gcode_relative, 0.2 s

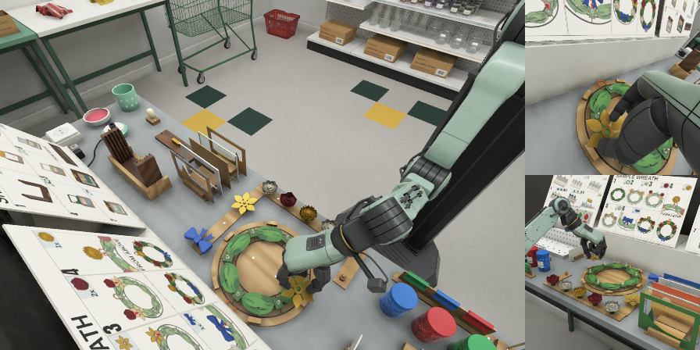R 746 93 75, 13 15 -98, 75 -67 -1, 18, tips 20 31 148, 20 83 149, 8 53 78, -14 51 69. Camera 933 227 711, -34 -56 -76, -86 52 1

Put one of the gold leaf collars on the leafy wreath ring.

G91 G1 X31.4 Y-6.0 Z-3.5 A0.0 B0.0 C0.0 S3.4
M100 (thumb) 0.4 2.9 -0.7
M100 (index) 0.7 -2.1 -0.8
M100 (middle) 0.0 0.3 -1.3
M100 (ring) 0.0 0.2 -1.2
